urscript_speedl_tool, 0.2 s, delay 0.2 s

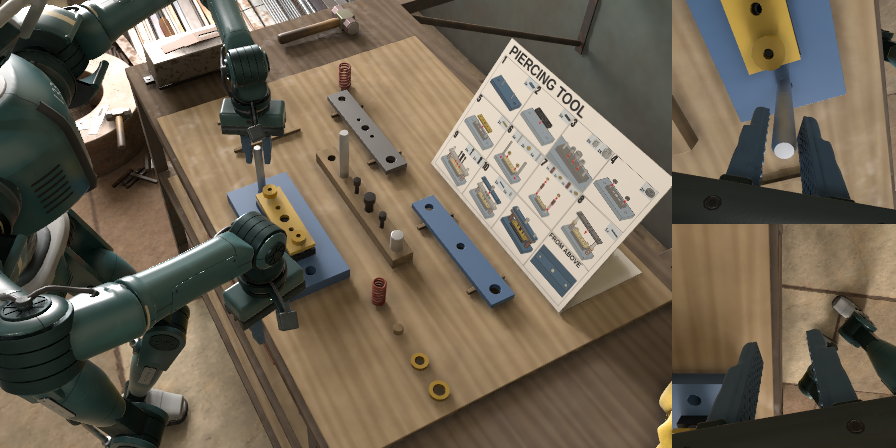R -106 921 578, 1 100 0, -76 0 -65, 35. L -152 930 959, 0 100 0, -100 0 5, 23. Base. Camera 1065, 0 76 65, 100 1 0

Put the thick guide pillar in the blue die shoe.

speedl(in_tool([0.000, 0.000, 0.000, 0.00, 0.00, 0.00]), a=5) # right
rq_move(174) # right
speedl(in_tool([-0.019, -0.054, -0.218, 0.00, 0.00, -0.51]), a=5) # left
rq_move(175) # left
set_base([0.000, 0.000, 0.00])
